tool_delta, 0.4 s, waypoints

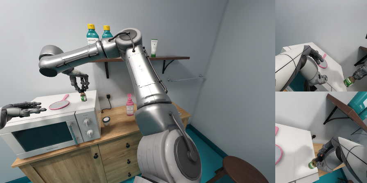R -353 230 542, 0 100 0, 31 0 95, 14, tips 16 34 134, 27 65 136, 6 63 135, -11 47 60. L -486 261 387, 47 34 82, 87 0 -50, 48, tips 13 -19 134, 25 -83 135, 7 -83 135, -11 -44 71. Camera 1425, 0 41 91, 100 0 0

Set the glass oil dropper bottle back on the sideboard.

R452565517500500471487t501524491i496483494m500491496r500500500 L503500482499500500500t500500500i500500500m500500500r500500500
